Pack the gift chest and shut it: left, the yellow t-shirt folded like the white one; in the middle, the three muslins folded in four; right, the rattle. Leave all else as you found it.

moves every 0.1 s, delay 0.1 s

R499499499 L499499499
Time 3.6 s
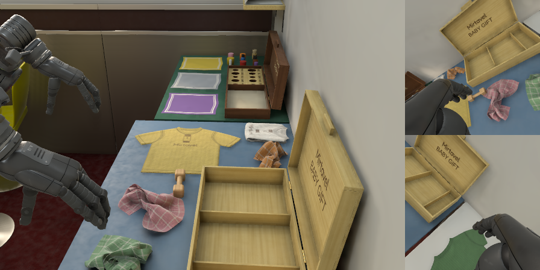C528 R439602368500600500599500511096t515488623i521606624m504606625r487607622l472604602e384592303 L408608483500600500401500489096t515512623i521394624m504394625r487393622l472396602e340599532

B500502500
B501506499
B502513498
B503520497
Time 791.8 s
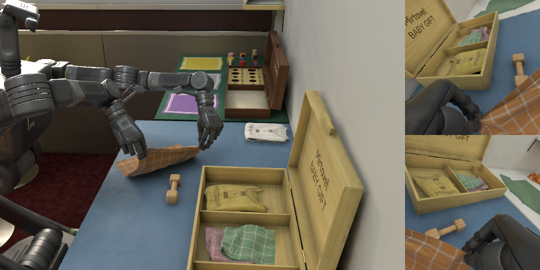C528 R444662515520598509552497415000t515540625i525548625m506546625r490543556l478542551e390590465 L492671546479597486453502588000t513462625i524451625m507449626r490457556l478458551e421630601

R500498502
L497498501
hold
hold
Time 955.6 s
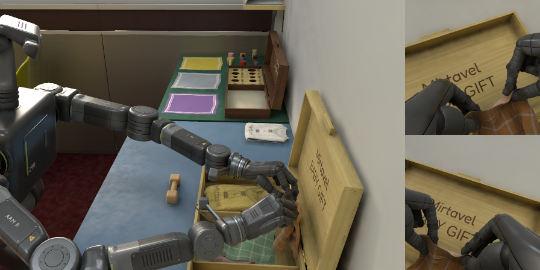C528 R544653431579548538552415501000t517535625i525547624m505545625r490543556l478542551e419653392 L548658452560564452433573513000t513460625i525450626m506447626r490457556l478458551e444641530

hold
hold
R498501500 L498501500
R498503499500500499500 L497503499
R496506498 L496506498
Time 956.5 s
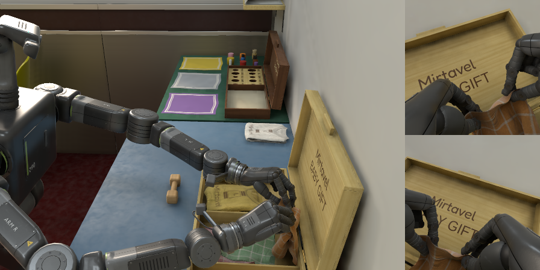C528 R541657430579548538552415501000t517535625i525547624m505545625r490543556l478542551e416658391 L545662450561564452433573514000t513460625i525450626m506447626r490457556l478458551e444644532

R481501505500500503500 L482501505e502507521
R481501505500500504500 L482501505499500499500e502507518
R482501505499500504500 L484501505
R484501505499500505500 L486501505500500499500
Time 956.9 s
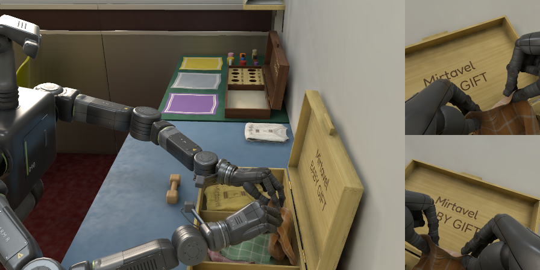C528 R534658431576552538556417501000t517535625i525547624m505545625r490543556l478542551e410664388 L539663452562562452435575513000t513460625i525450626m506447626r490457556l478458551e445647541

R484502505500500506500 L486501505
R484502505500500505500 L486502505
R484504505500500505500 L485502504
R484506505500500505500 L485504504500500501500
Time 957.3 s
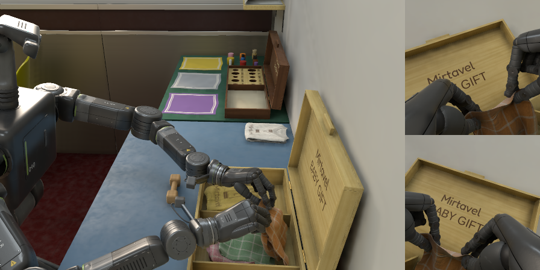C528 R528660432573558538562421501000t517535625i525547624m505545625r490543556l478542551e407667387 L534664453562562452435575513000t513460625i525450626m506447626r490457556l478458551e445648545

R485505504500500505500 L486505504500500502500
R486506504500500505500 L487507504500500503500e500499508
R487506503500500505500 L486507503501501504500
R488506503500500505500 L488506503501500504500
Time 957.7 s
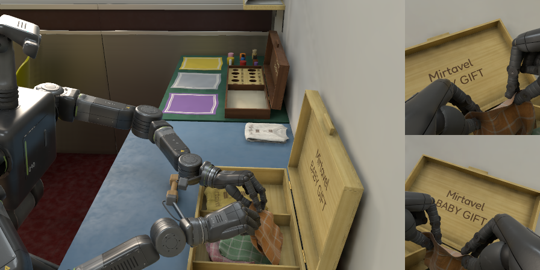C528 R521664434568563538568427501000t517535625i525547624m505545625r490543556l478542551e403670385 L527668454559565452432572514000t513460625i525450626m506447626r490457556l478458551e445649551

R490505502499500505500 L490506503501500504500
R493504502 L492505502
R495502501500500502500 L494502501500500502500
L497501501
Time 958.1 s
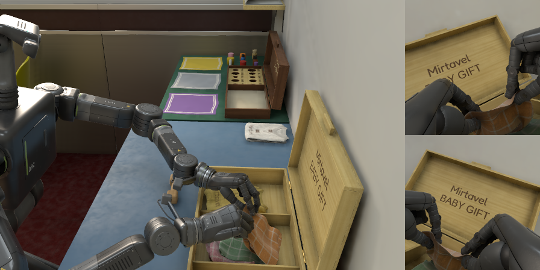C528 R518666434564567537572431501000t517535625i525547624m505545625r490543556l478542551e401670384 L524670455557568453429569514000t513460625i525450626m506447626r490457556l478458551e445649552

hold
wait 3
L500498501
hold
hold
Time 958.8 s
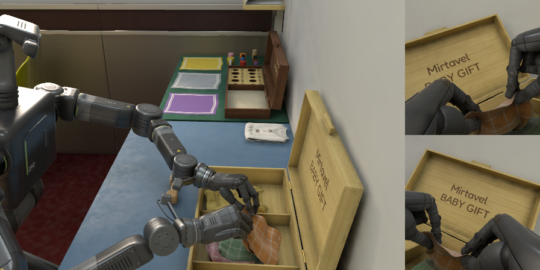C528 R518666434564567537572431501000t517535625i525547624m505545625r490543556l478542551e401670384 L524670455556568453429569514000t513460625i525450626m506447626r490457556l478458551e445649552

hold
R498499502500499501500 L498500501500500501500
R497501502500499503500 L497501501501500502500
R497503501500500504500 L496503501501501504500
R495505501499500506500 L495504502501501505500
